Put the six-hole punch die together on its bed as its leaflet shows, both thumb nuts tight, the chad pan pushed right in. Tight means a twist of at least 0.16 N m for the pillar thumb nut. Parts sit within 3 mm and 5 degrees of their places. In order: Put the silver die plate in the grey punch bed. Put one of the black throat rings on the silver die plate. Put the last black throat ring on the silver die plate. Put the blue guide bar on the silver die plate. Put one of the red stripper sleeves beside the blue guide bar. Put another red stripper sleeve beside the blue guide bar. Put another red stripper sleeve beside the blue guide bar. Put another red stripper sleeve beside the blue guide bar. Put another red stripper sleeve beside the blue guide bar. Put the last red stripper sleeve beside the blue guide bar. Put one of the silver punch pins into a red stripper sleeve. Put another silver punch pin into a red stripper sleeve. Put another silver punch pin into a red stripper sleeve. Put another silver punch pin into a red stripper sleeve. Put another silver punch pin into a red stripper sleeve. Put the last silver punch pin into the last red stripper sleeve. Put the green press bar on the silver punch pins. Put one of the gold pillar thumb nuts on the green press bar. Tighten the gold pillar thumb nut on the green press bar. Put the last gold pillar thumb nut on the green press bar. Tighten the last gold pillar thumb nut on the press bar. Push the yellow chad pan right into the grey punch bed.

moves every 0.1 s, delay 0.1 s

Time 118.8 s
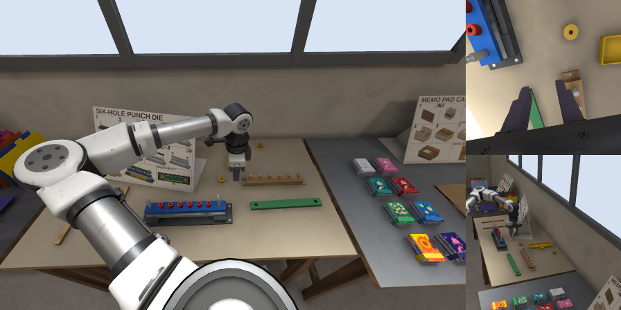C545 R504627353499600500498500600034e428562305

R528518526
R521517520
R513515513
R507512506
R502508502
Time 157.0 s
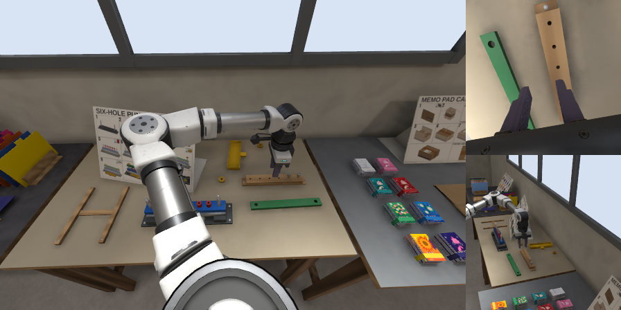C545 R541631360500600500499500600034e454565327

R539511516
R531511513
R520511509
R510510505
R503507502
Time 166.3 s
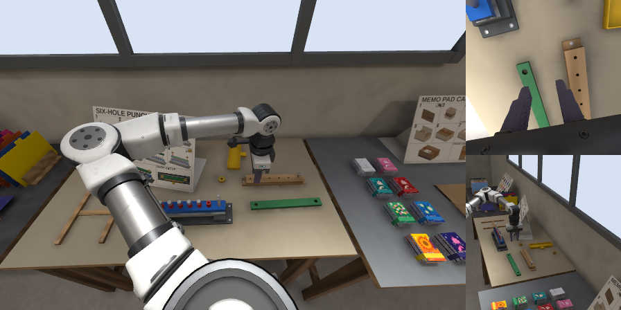C545 R523625349499600500499500600034e437561313

R552511521
R551511521
R551510520
R550510520
R547510520
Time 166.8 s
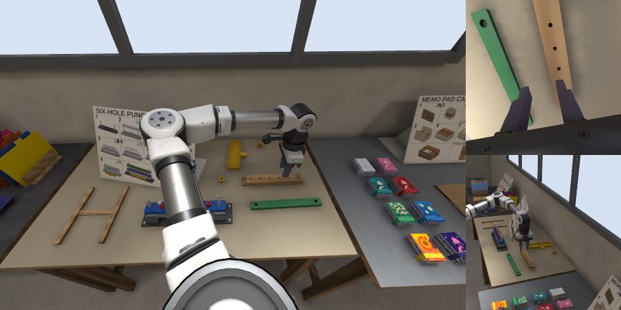C545 R551631360500600500499500600034e462564331

R541510517
R532511513
R521511509
R511510505
R504507502
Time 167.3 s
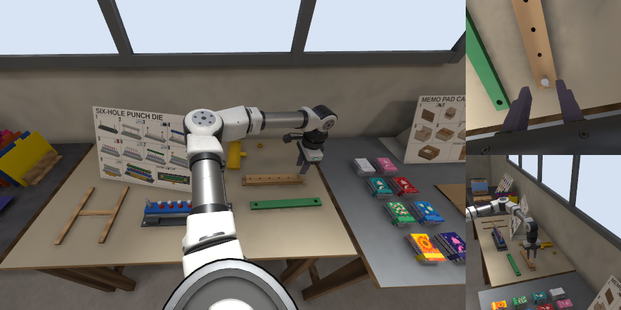C545 R568636366500600501499499600034e482569338

R501503501
hold
hold
R499505500
R499511500500499500500
R500515500
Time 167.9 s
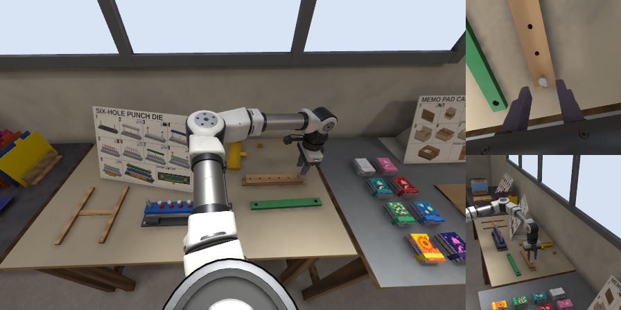C545 R569638367500600501499499600034e483570338

R501516500
R500514500
R500509500
R500504500
hold
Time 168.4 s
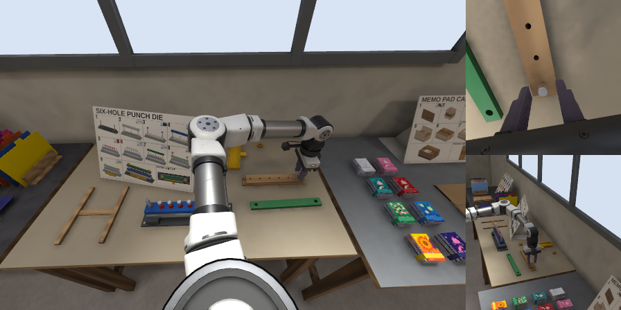C545 R569645367500600501498499600034e484574339

hold
R500500500500500500466
hold
hold
hold
hold
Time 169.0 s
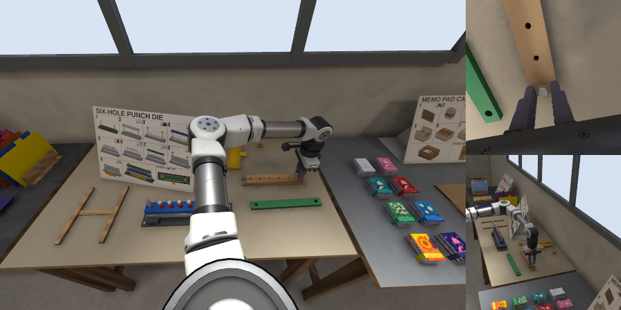C545 R569646367500600501498499600014e484574339

hold
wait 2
R500493500
R499484500
R495475498
R488471495
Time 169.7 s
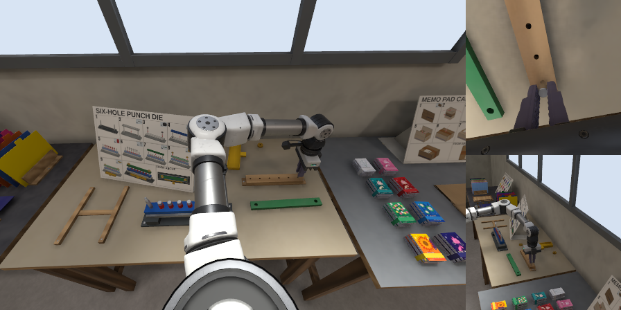C545 R569642367500600501498499600012e483572338

R472475489
R458480482
R451484479
R450484478
R450484478e451492474
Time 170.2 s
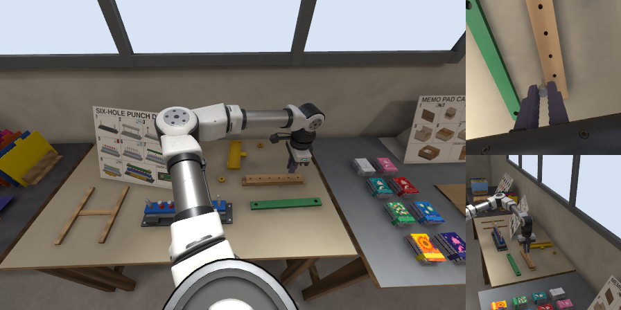C545 R552630360500600502498498600012e466564333

R450485478
R450485478
R450484478
R450484479
R450485479
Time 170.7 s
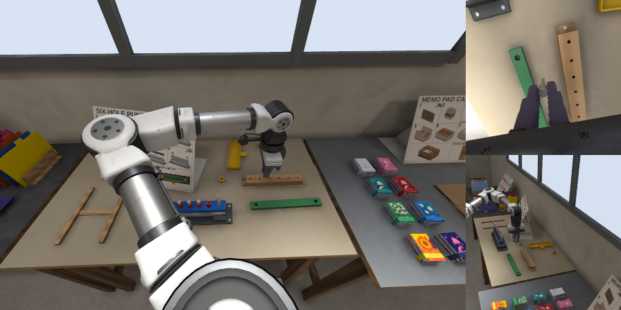C545 R526622349500600501498499600012e441560317

R450485478
R450485478
R450485479
R450487479
R451494479
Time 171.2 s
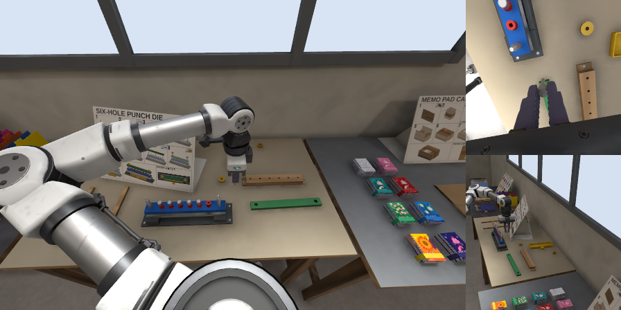C545 R499614338500600501498499600012e421558292

R455505480
R468518486
R482527493
R493526497
R498520499
